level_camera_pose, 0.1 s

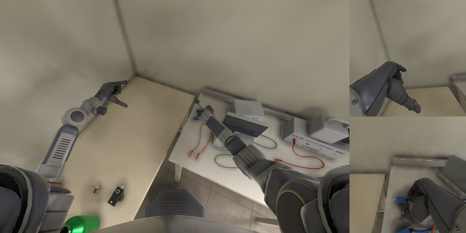R 183 773 553, -32 87 36, 75 0 66, 9, tips 18 30 107, 18 64 108, 6 43 74, -10 40 66, -21 39 59. L -236 477 452, 50 71 50, 0 58 -82, 71, tips 15 12 123, 15 -104 124, 6 -43 75, -10 -40 66, -21 -39 60. Base. Head 0 56. Camera 777, 0 83 56, 100 0 0
R546693388468587536575500566009t500500500i500500500m500500500r500500500l500500500 L441619363550571550500558418071t500500500i500500500m500500500r500500500l500500500 B500500500 E500500

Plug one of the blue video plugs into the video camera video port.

R546694388468587536575500566010i501499500l500500499 Li501498500
